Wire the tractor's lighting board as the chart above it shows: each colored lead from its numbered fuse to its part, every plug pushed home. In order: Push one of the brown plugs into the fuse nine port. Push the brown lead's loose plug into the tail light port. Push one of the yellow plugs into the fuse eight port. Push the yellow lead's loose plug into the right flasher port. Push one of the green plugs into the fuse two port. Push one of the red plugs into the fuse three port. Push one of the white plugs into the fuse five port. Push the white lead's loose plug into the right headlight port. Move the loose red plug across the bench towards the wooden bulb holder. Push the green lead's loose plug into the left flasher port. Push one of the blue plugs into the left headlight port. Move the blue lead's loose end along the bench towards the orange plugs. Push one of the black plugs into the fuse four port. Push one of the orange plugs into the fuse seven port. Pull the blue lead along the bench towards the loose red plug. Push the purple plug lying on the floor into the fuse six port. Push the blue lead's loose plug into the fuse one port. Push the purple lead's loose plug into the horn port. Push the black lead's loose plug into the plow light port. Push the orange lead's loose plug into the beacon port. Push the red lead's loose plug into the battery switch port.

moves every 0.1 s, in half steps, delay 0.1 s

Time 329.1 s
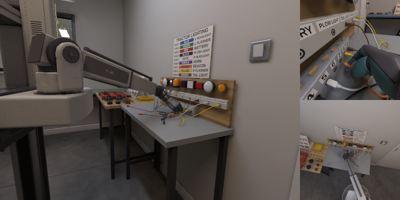C509 R559567525558577526542500409000t517539622i516561622m507533570r492528564l483531556e503525516

R508498498
R511500498
R512500501
R510500502
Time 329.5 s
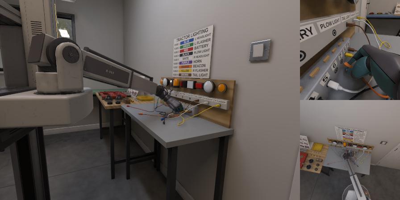C509 R561567525557578526542500409000t516539622i516561622m507533570r492528564l483531556e505524516

Rt502514494i502488497
R508498503t503517493i502485496
R506500502t504519491i503482495
Rt505522489i504478493
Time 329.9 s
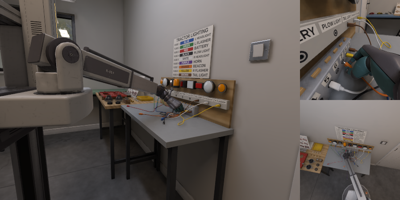C509 R561567526558577526542500409000t515540621i516562622m507533570r492528564l483531556e506524516

Rt505524488i504476492
R503500499
R498498499
R494498498
